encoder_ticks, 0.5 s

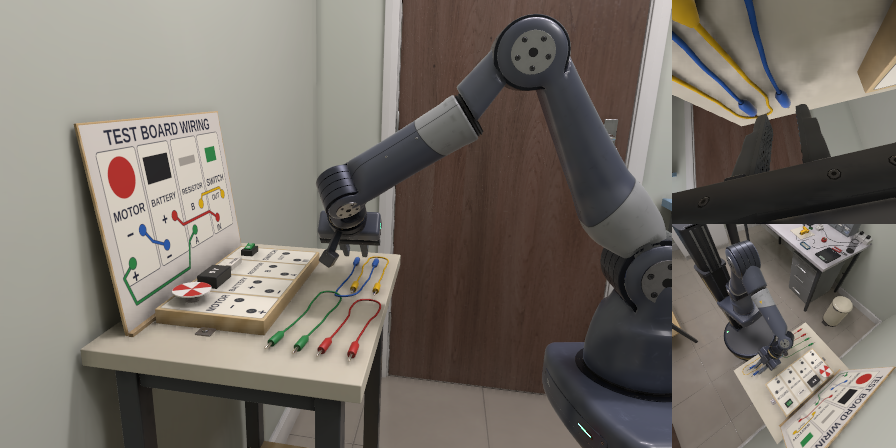R joints 13 39 84 -53 68 -66, 480 -269 39, -17 -72 -68, 98 -21 -2, 26. Torso joints 361. Base. Camera 552 686 349, -3 -97 -26, -100 3 1
2201,2489,3009,1449,2822,1300,26,361,0,0,2048

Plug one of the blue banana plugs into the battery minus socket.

2221,2517,3011,1431,2790,1317,26,361,0,0,2048
